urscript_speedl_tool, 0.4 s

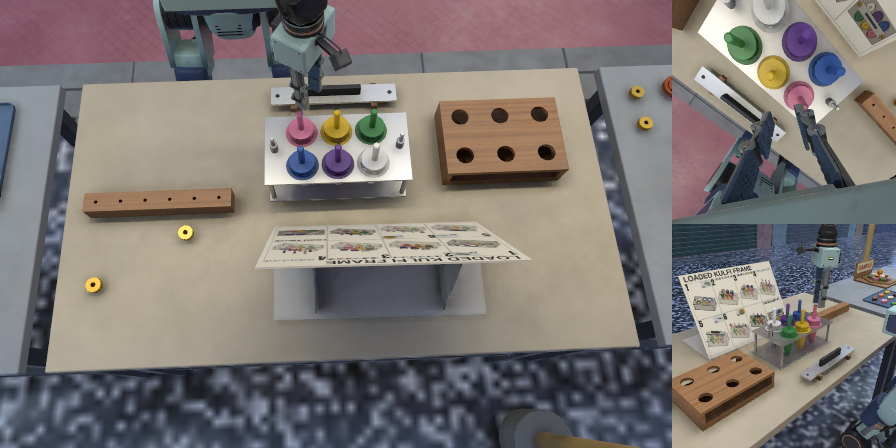R -46 817 533, 0 100 -1, -50 -1 -87, 34. Base. Camera 1022, 1 95 32, 100 -1 0

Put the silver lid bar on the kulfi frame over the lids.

speedl(in_tool([-0.072, -0.195, 0.067, -0.02, 0.01, -0.66]), a=5)
rq_move(193)
set_base([0.000, 0.000, 0.000])
